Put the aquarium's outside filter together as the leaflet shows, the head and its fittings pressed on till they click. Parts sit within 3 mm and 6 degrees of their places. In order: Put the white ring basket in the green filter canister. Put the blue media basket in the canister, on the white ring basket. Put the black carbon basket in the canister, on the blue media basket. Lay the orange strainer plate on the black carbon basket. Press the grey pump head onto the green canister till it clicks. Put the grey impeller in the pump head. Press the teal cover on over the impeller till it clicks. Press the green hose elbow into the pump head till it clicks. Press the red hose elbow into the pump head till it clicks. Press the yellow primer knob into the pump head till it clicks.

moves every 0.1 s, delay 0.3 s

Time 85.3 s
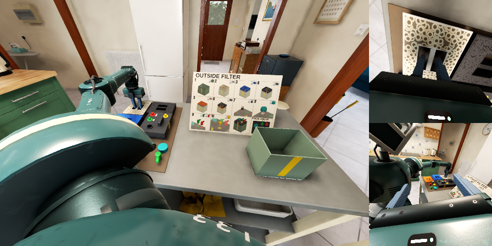C539 R574509256411508545539464585110e611572203 L424605417500600500599500488027e428546343 E548539

L500506500
L500506500
L500505500
hold
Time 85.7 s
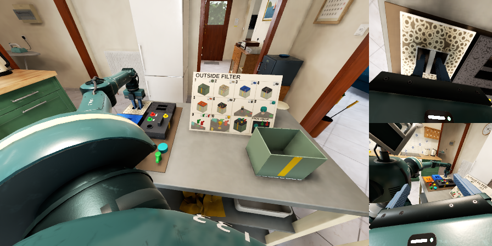C539 R574509256411508545539464585110e611572203 L424608417500600500599500488027e429546343 E548539

hold
L500500500500500500473
hold
hold
hold
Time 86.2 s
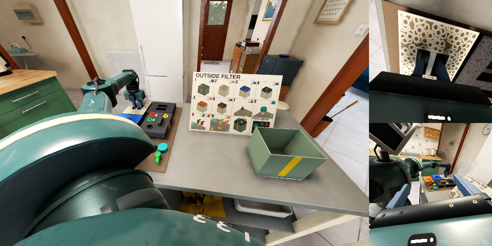C539 R574509256411508545539464585110e611572203 L424609417500600500599500488027e429547343 E548539

hold
hold
hold
hold
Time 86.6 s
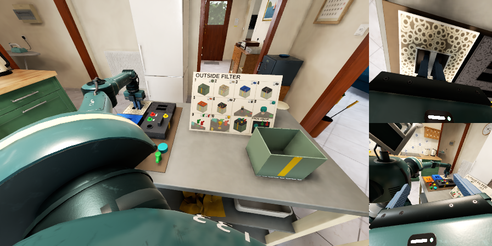C539 R574509256411508545539464585110e611572203 L424609417500600500599500488012e429547343 E548539

L501489500
L501476499
L503461494501501500500
L506452487501502500500
L512452479500504500500
L518457473500506500500
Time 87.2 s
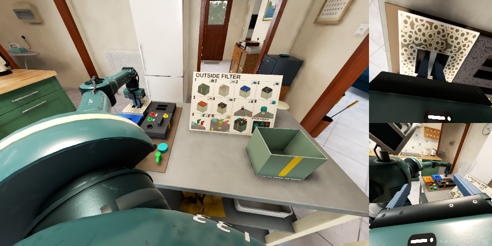C539 R574509256411508545539464585110e611572202 L424603417500600500599500487012e426544341 E548539

L523463467499509500500
L527468464499511500500
L530474463500512500500
L533477462500514499500e487500488
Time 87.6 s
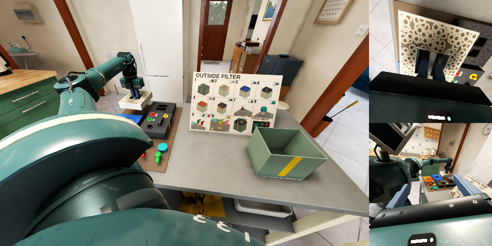C539 R574509256411508545539464585110e611572203 L430584408499600501598501480012e415540333 E548539

L536480463499515499500e492502493
L538483464499515500500e496501497
L540486465499515500500e500500501
L541488466499515500500e504501504
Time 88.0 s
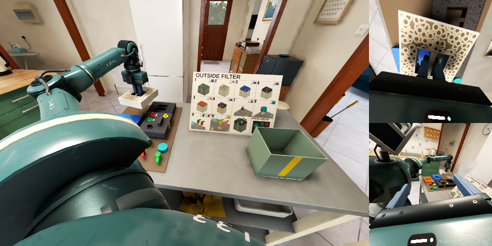C539 R574508256411508545539464585110e611572203 L441574394499600501594501465012e409538328 E548539

L544490467499515499500
L546491468499515499500
L546492470499515500500
L547493472499515500500
